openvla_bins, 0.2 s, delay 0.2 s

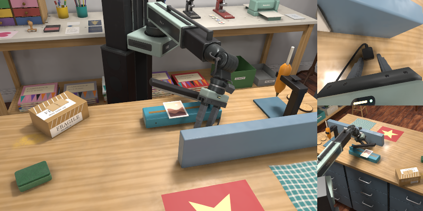R 167 84 975, -31 94 15, -81 -18 -56, 46. Camera 1550, 2 -82 -58

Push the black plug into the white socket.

129 130 125 128 128 128 107
